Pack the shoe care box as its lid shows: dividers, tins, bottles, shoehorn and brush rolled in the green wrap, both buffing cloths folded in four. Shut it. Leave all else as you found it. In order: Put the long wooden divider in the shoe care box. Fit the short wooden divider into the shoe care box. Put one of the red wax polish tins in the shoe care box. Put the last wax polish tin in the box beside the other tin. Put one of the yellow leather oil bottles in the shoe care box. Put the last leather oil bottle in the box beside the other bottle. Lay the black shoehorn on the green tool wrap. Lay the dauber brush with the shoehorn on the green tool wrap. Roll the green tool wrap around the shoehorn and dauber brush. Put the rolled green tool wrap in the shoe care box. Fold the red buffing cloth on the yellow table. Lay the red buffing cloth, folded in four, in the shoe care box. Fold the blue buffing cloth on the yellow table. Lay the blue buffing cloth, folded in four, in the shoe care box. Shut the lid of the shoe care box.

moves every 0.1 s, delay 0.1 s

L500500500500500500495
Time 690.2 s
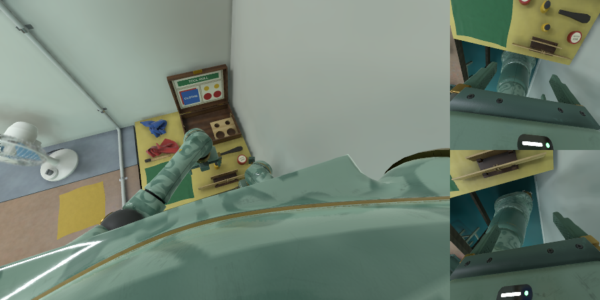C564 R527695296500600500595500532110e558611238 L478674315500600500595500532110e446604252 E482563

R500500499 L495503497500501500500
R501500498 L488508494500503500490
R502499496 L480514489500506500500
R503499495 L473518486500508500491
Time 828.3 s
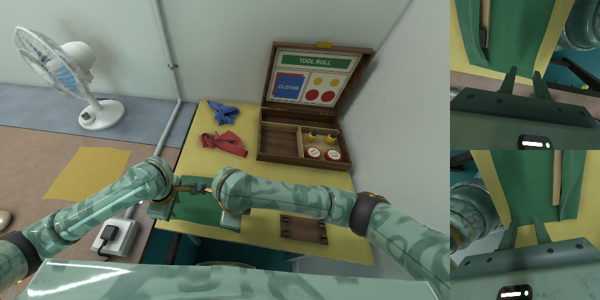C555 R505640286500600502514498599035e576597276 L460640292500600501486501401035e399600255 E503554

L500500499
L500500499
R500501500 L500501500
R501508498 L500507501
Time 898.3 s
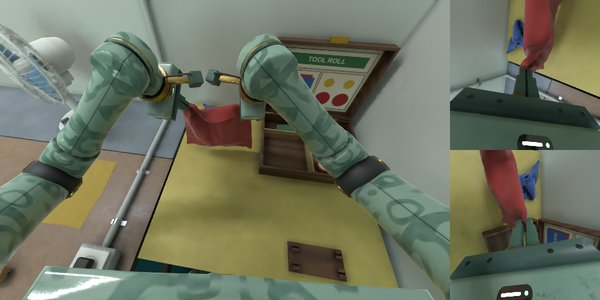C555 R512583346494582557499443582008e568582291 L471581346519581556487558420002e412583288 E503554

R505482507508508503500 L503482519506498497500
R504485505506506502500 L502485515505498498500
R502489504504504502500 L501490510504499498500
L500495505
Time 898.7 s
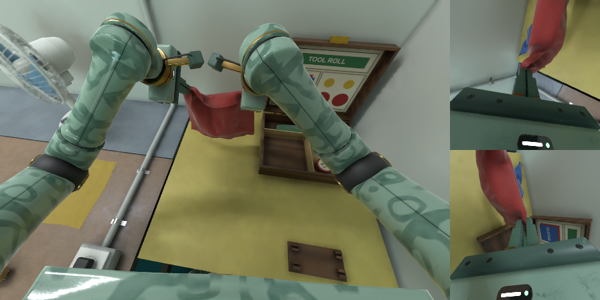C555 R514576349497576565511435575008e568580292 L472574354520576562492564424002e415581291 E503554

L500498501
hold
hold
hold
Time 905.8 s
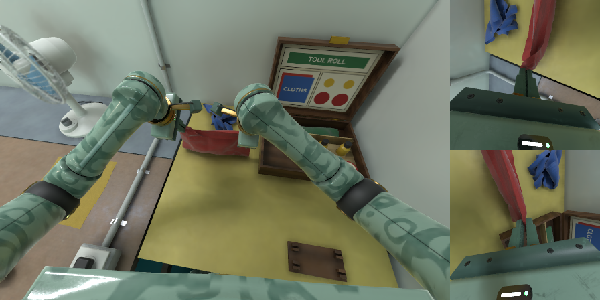C555 R514607337500588547512454588008e571591282 L466603342512589545488546412002e410591279 E503554

R497515484496500500500 L497516483496500501500
R498515484496500500500 L497517482496500501500
R497515484496500500500 L498517482496500501500
R498515484496500500500 L498517483496500501500
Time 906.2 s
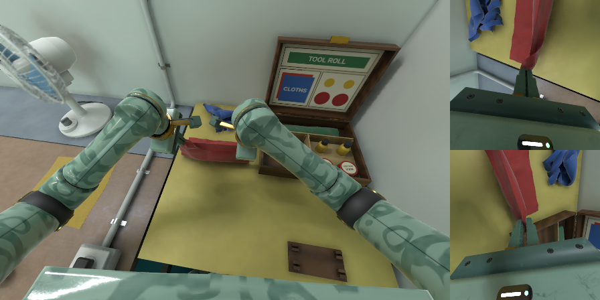C555 R513614331500591541512459590008e571595279 L465611334511591540488541410002e407593275 E503554

R498515484496500500500 L497516483496500501500
R498515484496501500500 L497516483496500501500
R497515484495500500500 L498516482495500502500
R497515483495500500500 L498515482495500502500e499506489
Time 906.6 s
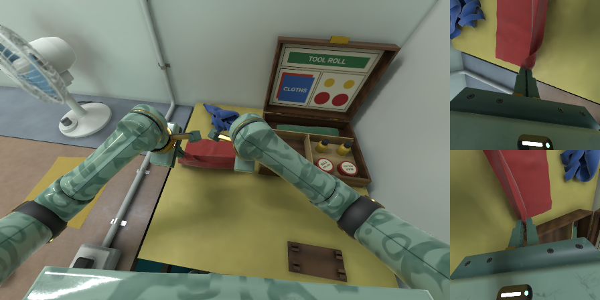C555 R512620324500593536512464593008e572598275 L464618327509593535487536407002e405596270 E503554

R498515483495500500500 L497515482495500501500
R497514483495500500500 L497515481495500501500
R497514483495500500500 L497516481495500502500
R497514483495500500500 L497516482495500502500
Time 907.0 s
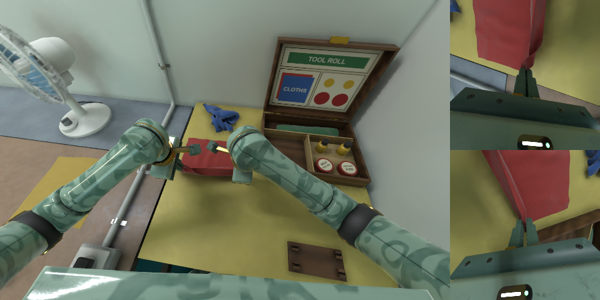C555 R511627317500596529512471595008e572601272 L463625320507596528486529405002e404598265 E503554

R498514483495500500500 L497515482495500501500
R498513482495500500500 L497514481495500501500
R497512481495500500500 L497513480495500502500
R497510484495500500500e497506491 L498511482495500502500
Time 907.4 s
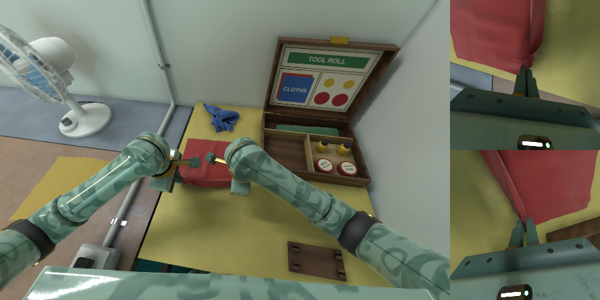C555 R510633310500598522512478597008e572603268 L462631312505598521486522403002e402599261 E503554

R498508488496500500500 L499508487496500501500
R499505493 L499505492
hold
hold
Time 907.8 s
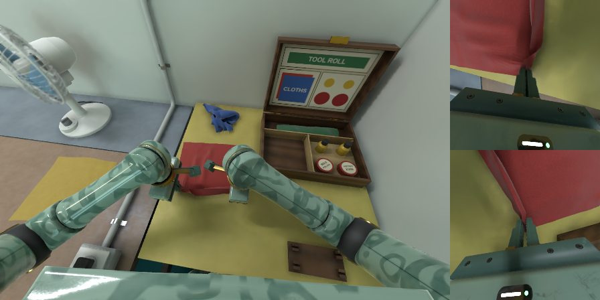C555 R509636305500598517512483598008e571605265 L461635307504599517486517403002e401599259 E503554

hold
R500501498 L500502498
R500503496500500500504 L500503496500500500510
R500502495 L499502495500500500507
R499500495500500500505 L499501495500500500506
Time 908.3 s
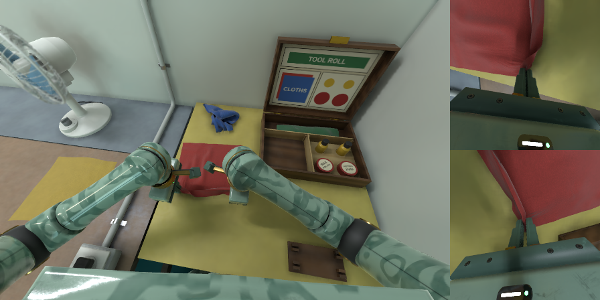C555 R509636304500598518512483598012e571605264 L461635306504599517485517403012e401600258 E503554

R499500495 L499500495
R499500495500500500508 L500500495500500500508
R499500495 L500499495
R499500495500500500509 L499499495500500500509
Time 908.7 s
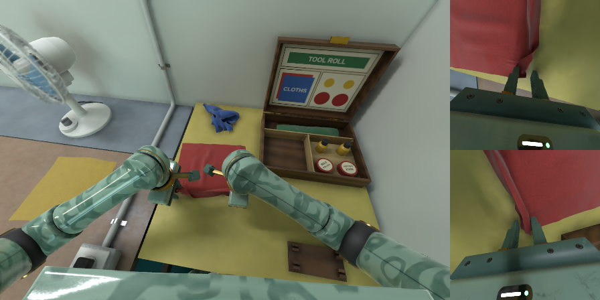C555 R509636302500598518512482598025e571606264 L461636304504599517485517403026e400600257 E503554

R499500495 L499500495e500502495
R500499495 L500500496
R500499497 L500499497
hold
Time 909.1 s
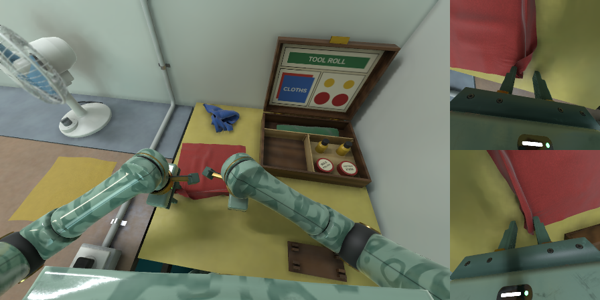C555 R509636300500598518512482598034e571606263 L461636302504599517485517403035e400600255 E503554

hold
L500500500
R500499500 L500499500
R500494499 L500494499
R500487499e503494510 L500488498
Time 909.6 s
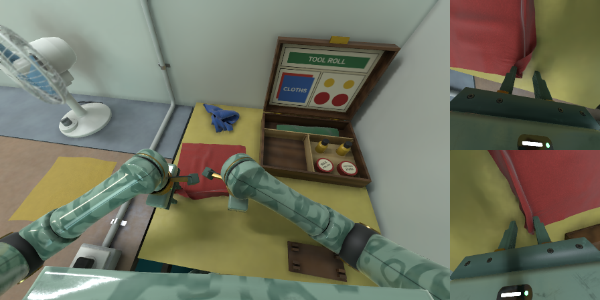C555 R509636300500598518512483598034e571606263 L461635302504599517485517403035e399600255 E503554

R499481499e507487520 L500482498
R500480500499500500500e509482527 L500479501
R501485508497499500500e508480528 L500484509498498501500
R502492517495498500500e506480526 L501492518495497501500
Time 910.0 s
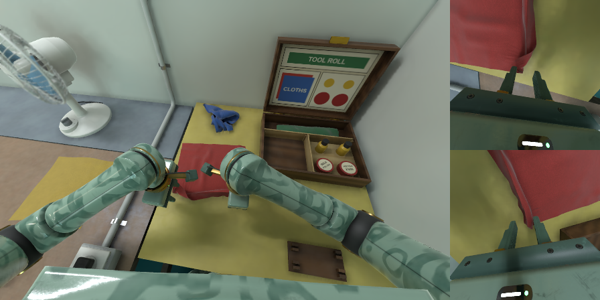C555 R509630300500598518512482598034e573602270 L461629302504598517485517403035e398598259 E503554

R503497526493498500500e503482522 L502498526493496501500
R503500530493497500500e497487515 L503501530493496502500
R502501531493497501500 L503501532494496502500
R503502531493497501500 L503502531494496501500
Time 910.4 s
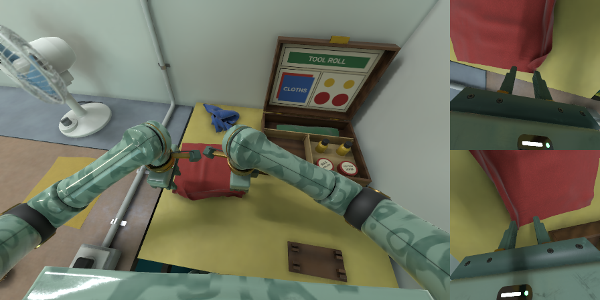C555 R510628310500600509508491599034e574594279 L461627312502600508490508401035e402594269 E503554

R503505527494497500500 L502505527495496501500
R502508521496498500500 L501507521497498501500e516502509
R501508512 L501508513499499500500
R501507506 L501507506
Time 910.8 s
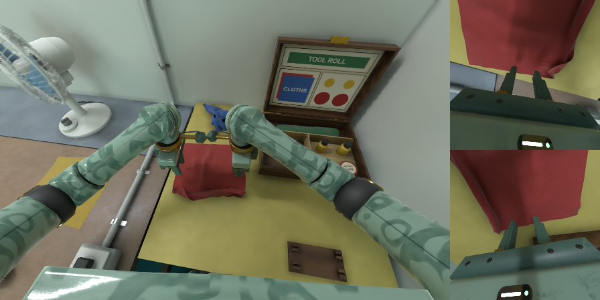C555 R510630321500600499505501600034e569592282 L462629323500600500495500400035e409593277 E503554

L501504502
L500501500
hold
hold
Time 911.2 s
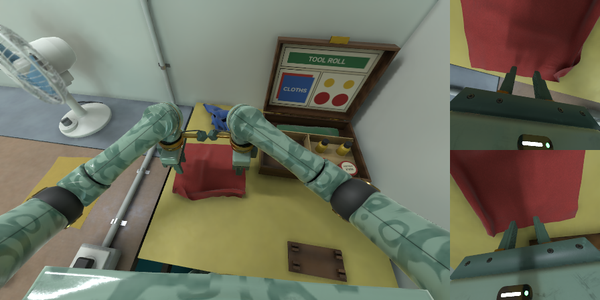C555 R511632323500600500505500600034e568592282 L462631325500600500496500400035e411594277 E503554

hold
hold
R501505498 L499505499
R502510497 L499509499
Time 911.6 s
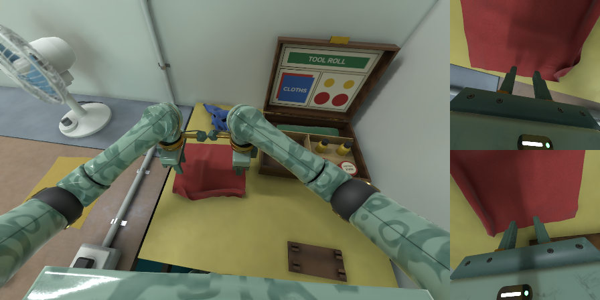C555 R511632323500600500505500600034e568592282 L462631325500600500496500400035e411594276 E503554

R503512496 L499511499500501501500
R503511496 L498510500
R502507497 L499507499
hold
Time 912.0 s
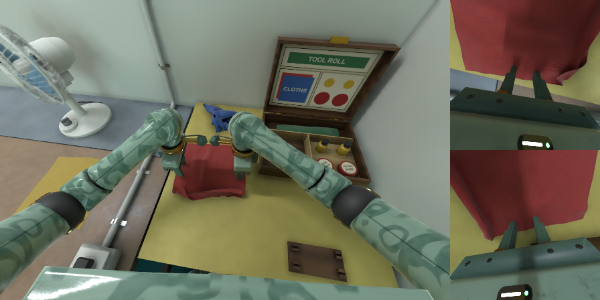C555 R512637322500600500505500600034e569595279 L462636325499600500495500400035e412596275 E503554

hold
R500499500500501500500
hold
hold
